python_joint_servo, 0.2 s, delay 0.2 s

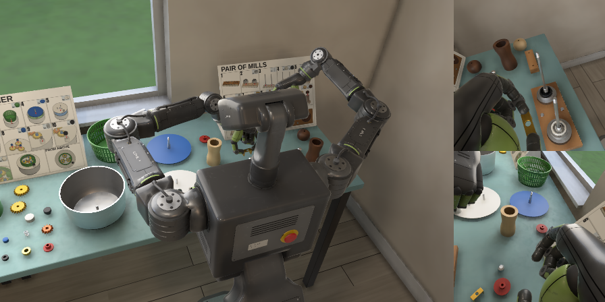R joints 93 59 -82 68 130 -90 -37, 481 -314 218, -37 21 -90, 51 86 -1, 24, tips 16 20 106, 17 74 108, 6 44 74, -10 40 66, -22 39 60. L joints 91 14 -87 95 114 -57 -2, 344 -123 169, -38 -3 -92, -11 99 1, 15, tips 17 -26 107, 17 -66 108, 7 -45 62, -10 -43 56, -22 -42 51. Torso joints 369. Base. Camera -544 342 1079, 68 -30 -67, -35 -94 6
right.servo_j([1.622, 1.022, -1.430, 1.195, 2.269, -1.576, -0.646])
right.gripper.move(0.024)
right.move_thumb(0.016, 0.020, 0.106)
right.move_index(0.017, 0.074, 0.108)
right.move_middle(0.006, 0.044, 0.074)
right.move_ring(-0.010, 0.040, 0.066)
right.move_little(-0.022, 0.039, 0.060)
left.servo_j([1.583, 0.245, -1.525, 1.658, 1.995, -0.996, -0.029])
left.gripper.move(0.015)
left.move_thumb(0.017, -0.026, 0.107)
left.move_index(0.017, -0.066, 0.108)
left.move_middle(0.007, -0.045, 0.062)
left.move_ring(-0.010, -0.043, 0.056)
left.move_little(-0.022, -0.042, 0.051)
torso.move(0.369)
base.move(0.000, 0.000, 0.000)

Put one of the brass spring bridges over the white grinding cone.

right.servo_j([1.622, 1.022, -1.430, 1.197, 2.268, -1.574, -0.644])
right.move_thumb(0.016, 0.019, 0.107)
right.move_index(0.016, 0.074, 0.108)
right.move_little(-0.021, 0.039, 0.059)
left.servo_j([1.573, 0.143, -1.502, 1.618, 2.010, -1.026, -0.063])
left.gripper.move(0.000)
left.move_thumb(0.017, -0.031, 0.105)
left.move_index(0.018, -0.059, 0.105)
left.move_middle(0.007, -0.045, 0.063)
left.move_ring(-0.010, -0.043, 0.055)
